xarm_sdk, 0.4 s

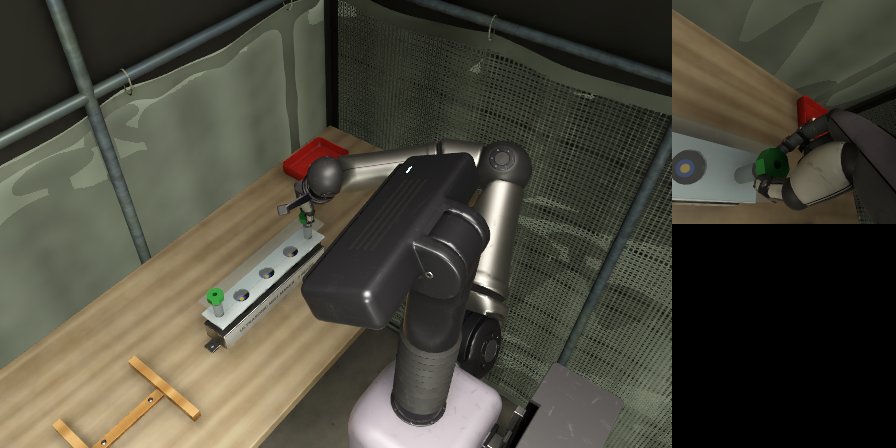R 491 -295 132, -1 1 -100, 86 -52 -1, 14, tips 14 21 104, 13 57 105, 6 38 53, -8 36 47. Base. Camera -101 347 977, 44 -55 -71, -79 -62 -1
arm.set_servo_cartesian([490.8, -295.5, 131.9, -179.4, -0.2, 58.9])
arm.set_gripper_position(150)
arm.move_thumb(14.3, 21.0, 104.3)
arm.move_index(13.4, 57.5, 105.3)
arm.move_middle(5.7, 38.1, 52.9)
arm.move_ring(-8.3, 36.1, 47.2)
base.move(0.0, 0.0, 0.0)

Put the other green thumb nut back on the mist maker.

arm.set_servo_cartesian([490.8, -296.3, 131.2, -179.8, -0.1, 1.7])
arm.set_gripper_position(0)
arm.move_thumb(16.2, 37.6, 99.3)
arm.move_index(15.5, 39.1, 99.5)
arm.move_middle(5.7, 38.2, 52.9)
arm.move_ring(-8.3, 36.2, 47.2)
base.move(0.0, 0.1, 0.0)
